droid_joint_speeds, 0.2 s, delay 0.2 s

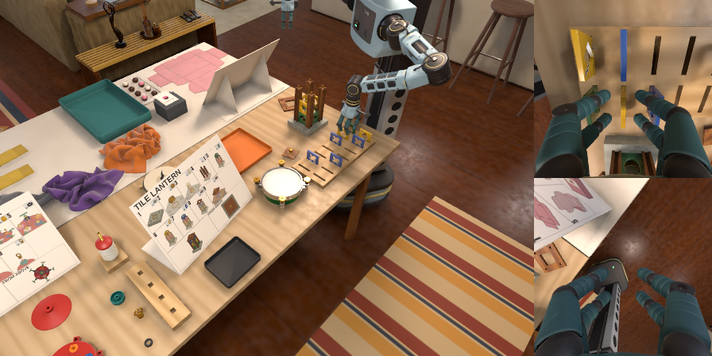R joints 98 82 -86 124 -83 99 -29, 379 -319 275, 1 0 -100, -31 -95 0, 36, tips 19 -26 131, 19 26 131, -19 26 131, -19 -25 131. L joints 62 96 -93 134 -110 67 73, 294 346 82, 0 0 -100, 86 51 0, 31, tips 19 23 131, 19 -24 131, -19 -24 131, -19 23 131. Torso joints 745. Base. Camera 979 1539 1157, -17 -67 -72, -97 26 -1

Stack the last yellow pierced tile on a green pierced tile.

[0.00, 0.00, 0.00, 0.00, 0.00, 0.00, 0.00, 0.68, 0.000, 0.000, 0.000, 0.000, 0.000, 0.000, 0.000, 0.000, 0.000, 0.000, 0.000, 0.000, -0.01, -0.01, 0.00, -0.01, -0.01, -0.01, 0.01, 0.72, 0.000, 0.000, 0.000, 0.000, 0.000, 0.000, 0.000, 0.000, 0.000, 0.000, 0.000, 0.000, 0.000, 0.000, 0.000, 0.00]
